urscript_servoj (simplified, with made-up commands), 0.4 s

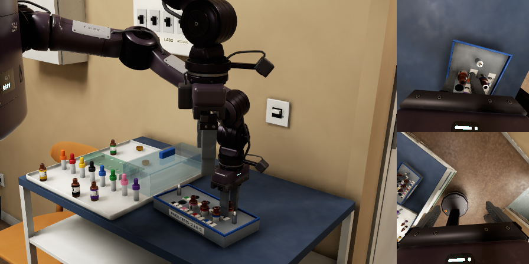R joints 135 33 -130 98 -73 35 148, 505 -201 355, 0 0 -100, 0 -100 0, 110. L joints 81 17 -115 49 -63 11 86, 601 185 49, 0 0 -100, -66 -75 0, 33. Torso joints 888. Base. Camera 452 -897 620, 6 95 -31, 100 -5 2
right: servoj([2.3638, 0.5683, -2.2702, 1.7189, -1.2661, 0.6056, 2.5812])
right: rq_move(0)
left: servoj([1.4195, 0.2881, -2.0111, 0.8604, -1.1017, 0.1879, 1.5036])
left: rq_move(179)
set_torso([0.888])
set_base([0.000, 0.000, 0.0000])

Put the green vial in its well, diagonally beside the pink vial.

right: servoj([2.3566, 0.5716, -2.2709, 1.7249, -1.2592, 0.5961, 2.5869])
left: servoj([1.4374, 0.2969, -2.0209, 0.8863, -1.1018, 0.1928, 1.5188])
set_torso([0.893])
set_base([0.000, 0.000, 0.0001])
